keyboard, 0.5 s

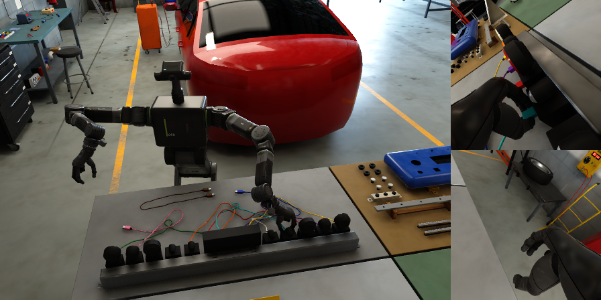R -674 971 1275, 8 99 -10, -70 -2 -71, 44, tips 15 17 124, 23 76 125, 7 76 126, -10 41 66, -21 39 60. L 229 1138 1079, 1 99 -14, -100 0 -10, 12, tips 14 -31 124, 22 -58 125, 7 -58 124, -10 -43 56, -22 -42 51. Base. Camera 1191, -2 55 84, 100 3 0

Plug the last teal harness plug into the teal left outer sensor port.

L> w1 z3 thumb -2 27 10 index 1 -16 6 middle 1 -15 6
